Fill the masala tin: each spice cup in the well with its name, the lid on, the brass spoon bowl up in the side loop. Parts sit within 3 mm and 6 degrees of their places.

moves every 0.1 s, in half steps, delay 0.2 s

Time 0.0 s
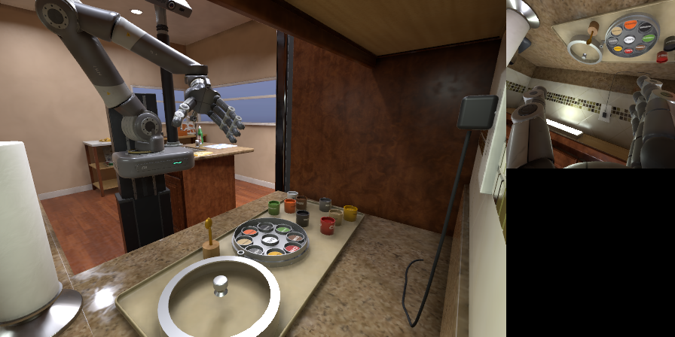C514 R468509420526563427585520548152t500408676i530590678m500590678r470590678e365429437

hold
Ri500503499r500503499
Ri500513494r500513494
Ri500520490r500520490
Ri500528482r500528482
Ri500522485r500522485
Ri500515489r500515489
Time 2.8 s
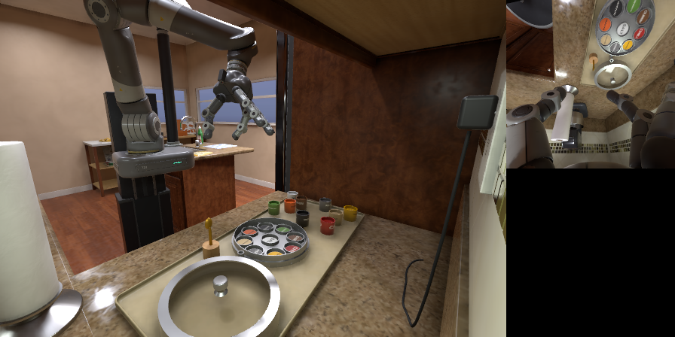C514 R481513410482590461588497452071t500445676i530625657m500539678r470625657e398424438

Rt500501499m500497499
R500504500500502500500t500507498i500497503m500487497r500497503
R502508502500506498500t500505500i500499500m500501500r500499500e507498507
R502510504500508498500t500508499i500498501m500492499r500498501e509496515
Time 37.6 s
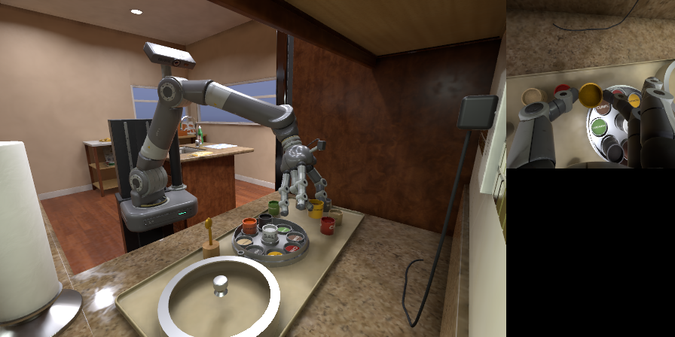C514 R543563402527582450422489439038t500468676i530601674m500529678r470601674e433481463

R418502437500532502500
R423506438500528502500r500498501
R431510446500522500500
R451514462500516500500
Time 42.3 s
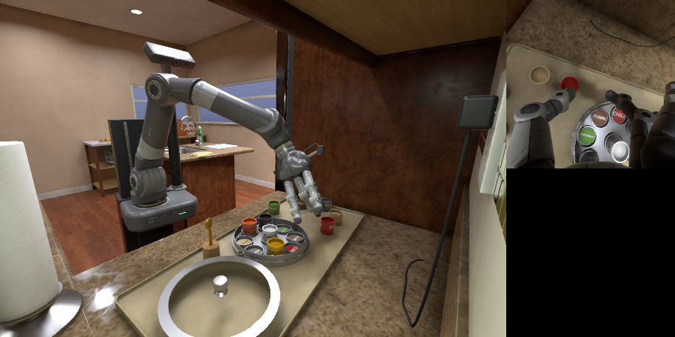C514 R549567406548582470463487408053t500461676i530625657m500537678r470623658e426480456

R520516518502488498500
R509514507
R502512502500498500500
R500506500
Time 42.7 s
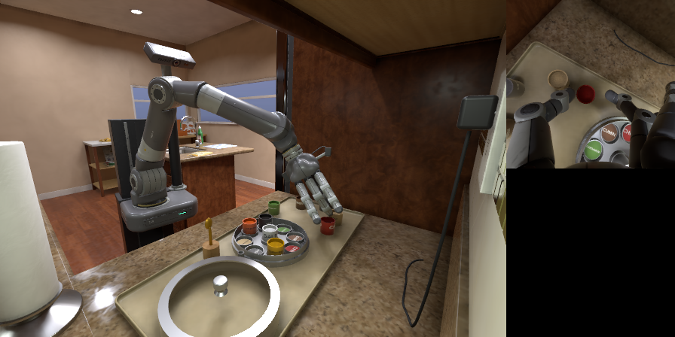C514 R556570412552582477478488403053t500461676i530625657m500537678r470625657e430483452

hold
hold
hold
R500516500
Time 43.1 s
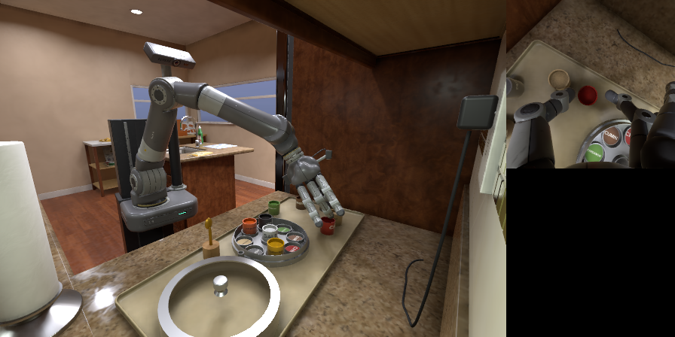C514 R557572412552582478479487403053t500461676i530625657m500537678r470625657e430483452

R500532500
R502538500
R500532500t500503500m500497500
R498522500i500499501m500496500r500499501
R500512500i500500501m500497500r500500499
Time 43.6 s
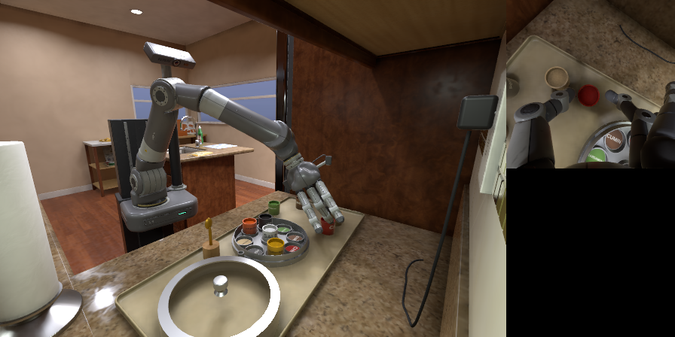C514 R557577412552582478479488403053t500461676i530625657m500537678r470625657e432484451

R500508500t500510500m500495500
R500506500t500505500r500501499
R498506500t500505500m500496500
Rt500501500m500499500
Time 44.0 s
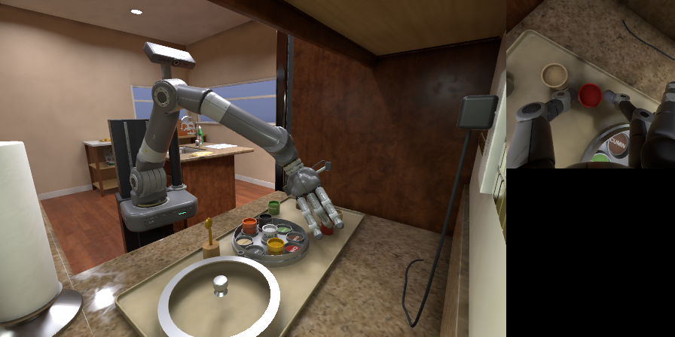C514 R557581412552582478479488403045t500464676i530625657m500533678r470623658e433485451

Rt500504499i500499500m500494498r500497503
R500494500t500507498i500496503m500489497r500493506
R500476500t500509498i500492506m500486497r500493506
R498456498i500493506m500488497r500492506
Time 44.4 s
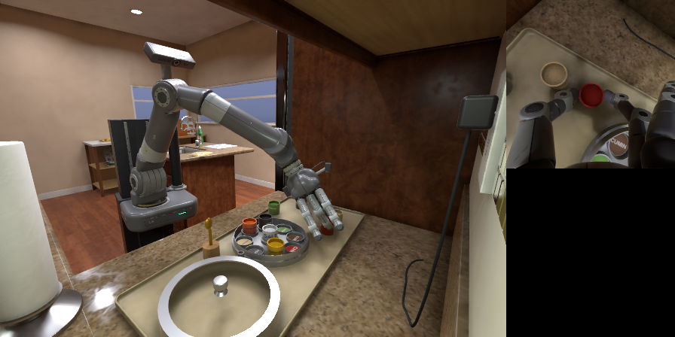C514 R557581412552582478479488403040t500468676i530623659m500532678r470625657e433485451

R487436489t500509498i500495504m500488497r500492506
R472426476i500497502r500492506
R448440458r500492505
R431462442r500492505
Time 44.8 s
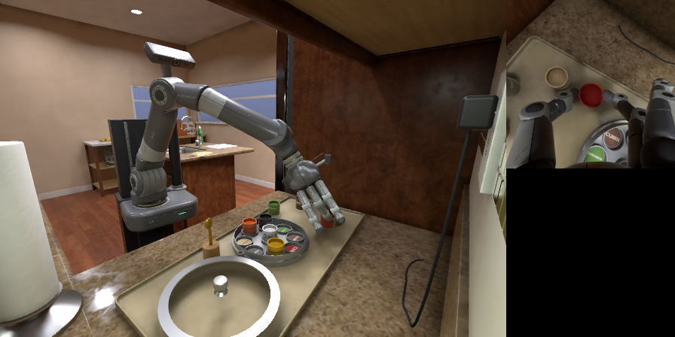C514 R556573411552582478479487403038t500468676i530611668m500530678r470616664e430483452

R420482432i500498501r500492505
R418494433i500497502r500492505e445486487
R425504438i500496502r500492505e453492486
R433512443
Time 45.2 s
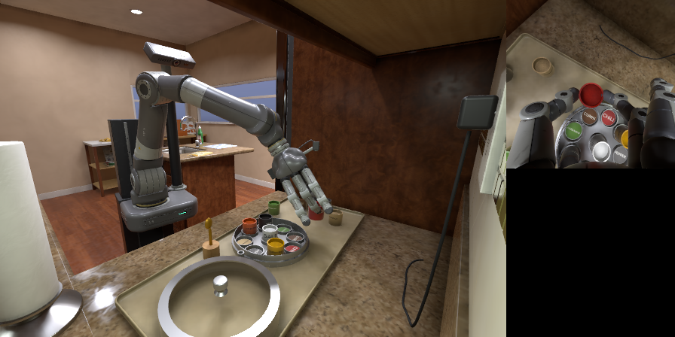C514 R542564400552582478479487403038t500468676i530608670m500530678r470606671e419478452

R453516462
R472516476i500496502
R487516487i500495502
R496514496
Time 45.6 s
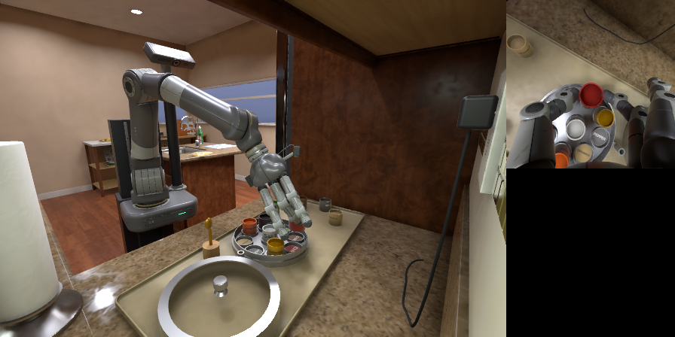C514 R528566388553582478479488403038t500468676i530604672m500530678r470599675e410477450

Ri500495502
Ri500495502
hold
hold
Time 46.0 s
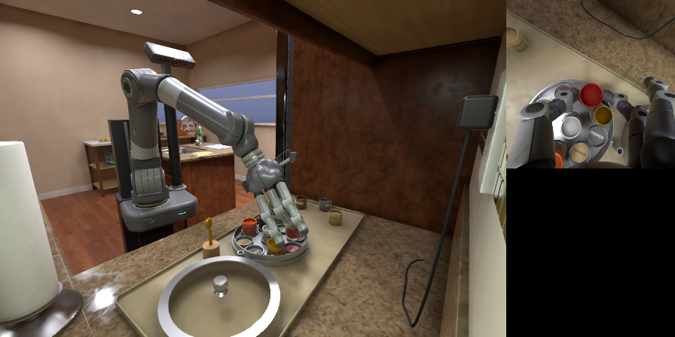C514 R526568387552582478479488403038t500468676i530599674m500530678r470598675e410477449

R500518500
R500534502
R500538500
R498532500
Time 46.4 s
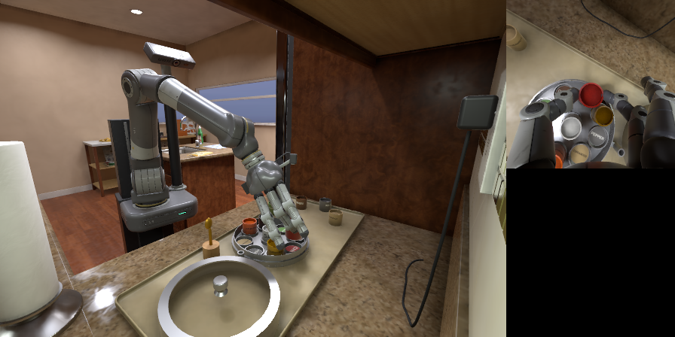C514 R526571387552582478479488403038t500468676i530595676m500530678r470598675e410477448

R498526502
R500518502
R500512500
R500512500
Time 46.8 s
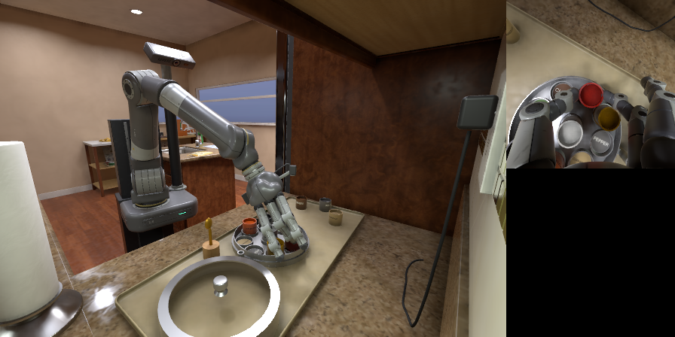C514 R526578387552582478479488403038t500468676i530595676m500530678r470598675e412478446

R500510500
R500506500
hold
hold
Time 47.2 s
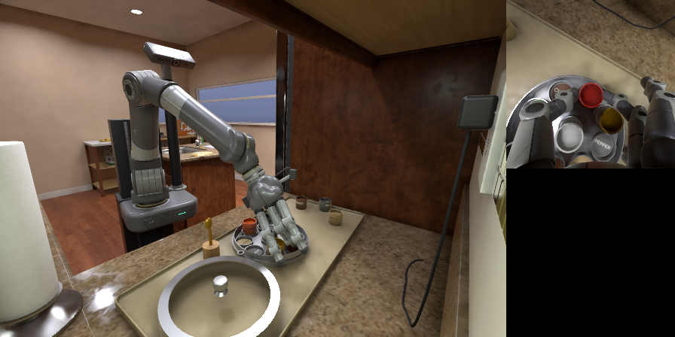C514 R526580387552582478479488403038t500468676i530595676m500530678r470598675e413479445

R498502500t500507498m500491498
Rt500502499m500497499
Rt500499500m500501500
R500494500t500498500m500502500
R500476502t500497500m500503500
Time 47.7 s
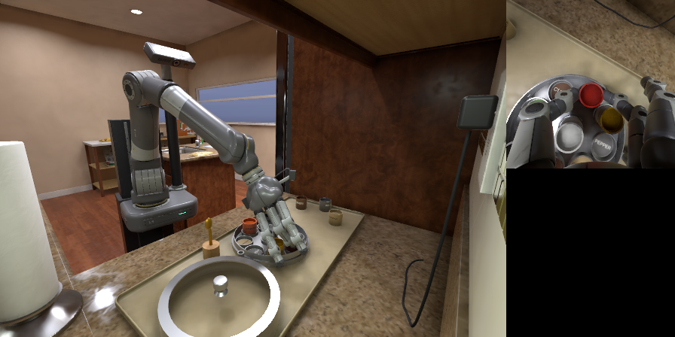C514 R526580387552582478479488403039t500468676i530595676m500530678r470598675e413479445

R502458506t500496500m500503500
R508448527t500496500i500502499r500502499
R514446551500498500500t500496500i500515492m500503500r500514492
R520458575500496500500t500496500i500517491m500503500r500515491
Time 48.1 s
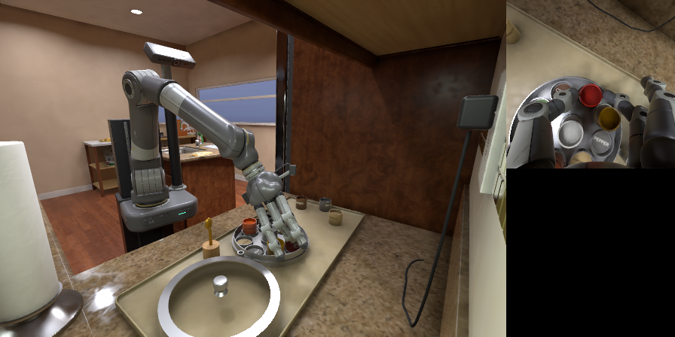C514 R526576387552582478479488403045t500465676i530595676m500534678r470598675e412478447

R526476590i500516490r500513491
R528492598502496502500i500515490r500507495
R528498600i500513490r500513489
R526500598500496502500i500510492
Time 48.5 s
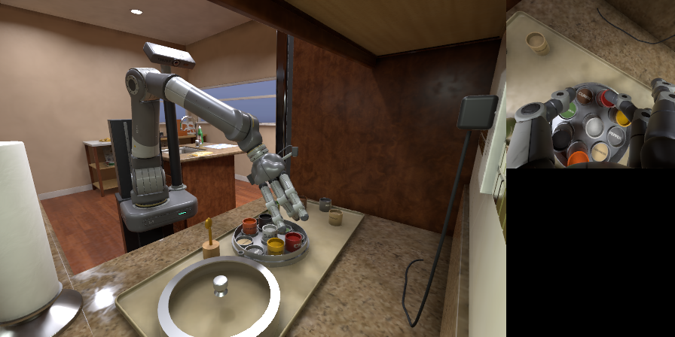C514 R530567402553582479480488403052t500461676i530610668m500537678r470611668e410475457

R526500598
R526500598500496502500i500505496r500508493
R526500598r500505496
R528500598502496500500r500505496
